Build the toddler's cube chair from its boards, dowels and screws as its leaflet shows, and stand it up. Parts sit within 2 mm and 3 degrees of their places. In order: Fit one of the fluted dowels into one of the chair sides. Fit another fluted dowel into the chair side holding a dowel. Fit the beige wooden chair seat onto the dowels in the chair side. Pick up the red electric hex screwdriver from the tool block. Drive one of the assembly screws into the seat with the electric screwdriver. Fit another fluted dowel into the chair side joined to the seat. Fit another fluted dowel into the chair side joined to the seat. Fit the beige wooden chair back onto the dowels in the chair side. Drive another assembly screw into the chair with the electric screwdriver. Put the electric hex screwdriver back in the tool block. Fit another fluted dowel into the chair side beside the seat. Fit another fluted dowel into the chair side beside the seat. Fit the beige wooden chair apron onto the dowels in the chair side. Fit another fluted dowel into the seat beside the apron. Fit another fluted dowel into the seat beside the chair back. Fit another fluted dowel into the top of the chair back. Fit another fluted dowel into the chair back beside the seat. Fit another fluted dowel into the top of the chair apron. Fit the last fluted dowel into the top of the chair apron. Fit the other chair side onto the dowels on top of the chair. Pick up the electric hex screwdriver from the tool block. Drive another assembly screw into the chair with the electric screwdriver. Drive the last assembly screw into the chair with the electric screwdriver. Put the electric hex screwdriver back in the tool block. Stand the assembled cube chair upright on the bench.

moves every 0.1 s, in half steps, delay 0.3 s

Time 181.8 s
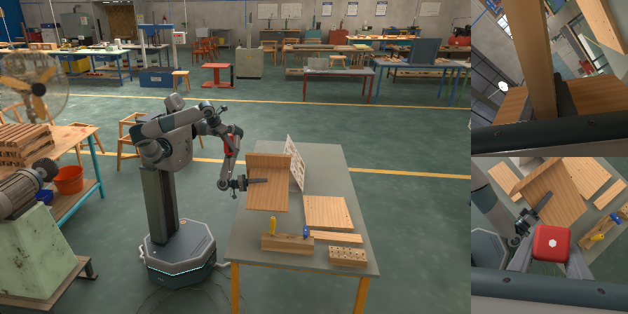C526 R494683640543586527552501415042e384652615 L546755675600491499508584553018e494698732

L498486499574500484500e501506498
L497488501574500484500e507508504
L497490501569500484500e505508503
L499498502565500484500e507514504
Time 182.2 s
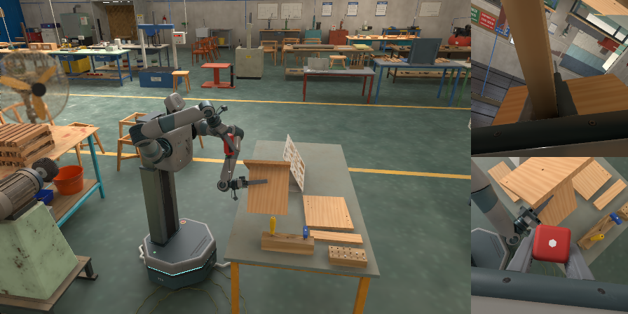C526 R494683640543586527552501415042e384652615 L546754674599485493514553584018e495699733

L499516502545500487500
L499530502522500491500
L496534503
L498526504
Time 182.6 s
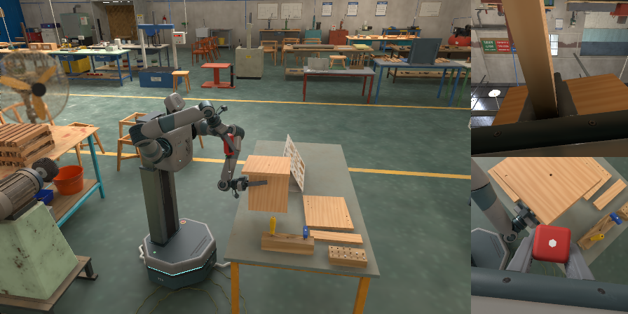C526 R494683640543586527552501415042e384652615 L546755674597483485517511598018e496699734

L497508505
L497498505
hold
hold
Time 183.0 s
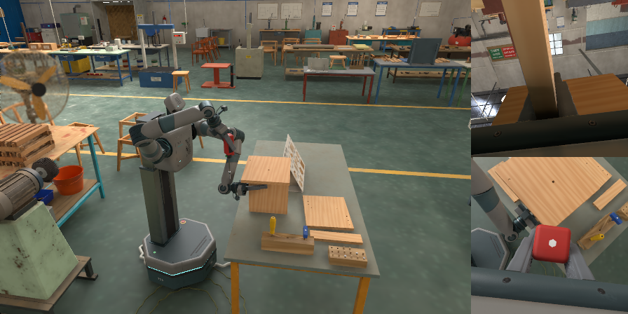C526 R494683640543586527552501415042e384652615 L546761673597482484517501599018e496705733

hold
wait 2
R507492513
R520490522
R548484538
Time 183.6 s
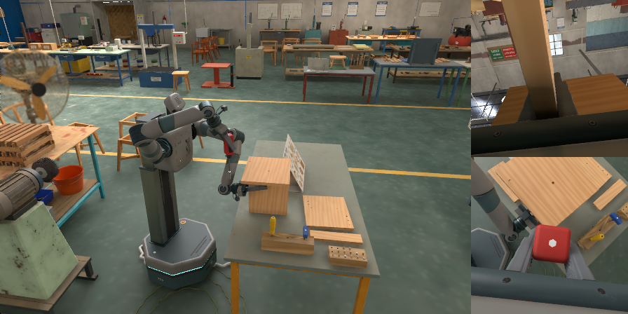C526 R494683640543586527552501415042e384652615 L546763674597483484517501599018e496705733

R572480553
R592476566498500499500
R603476571
R608478574
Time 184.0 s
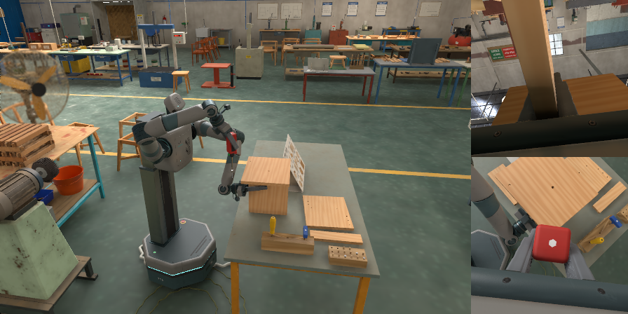C526 R499682644542586527552501415042e388650616 L546763674597483484517501599018e496705733

R611482578
R611492578e617490574
R611502578
R609510577
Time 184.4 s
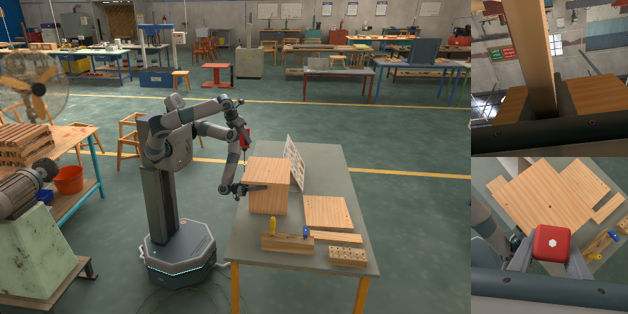C526 R517679655542587527552501415042e405645626 L546763674597483484517502599018e496705733

R608514574
R599520569
R586524560
R555528542
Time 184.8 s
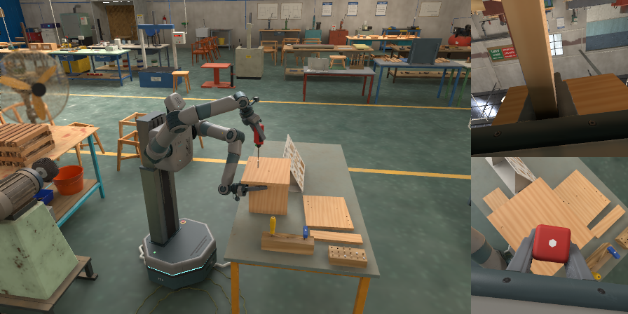C526 R537680667542587527552501415042e424644638 L546763674597483484517501599018e496705733

R525528522
R503518508498502499500
hold
R494498503
